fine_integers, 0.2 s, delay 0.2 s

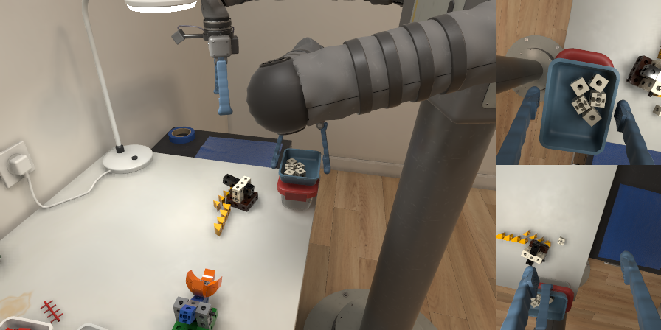R 513 -148 224, 0 0 -100, 16 -99 0, 124. L 319 -41 90, 3 17 -99, 98 -22 -1, 114. Camera 437 672 553, 2 -84 -54, -100 0 -2
51264,-14753,22395,-31313,-2529,-5,12400,31923,-4065,9002,-23578,-18933,-1909,11431

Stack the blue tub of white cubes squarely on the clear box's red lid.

51256,-14753,22393,-31314,-2534,-1,12400,31923,-4059,10528,-23582,-18927,-1910,11433
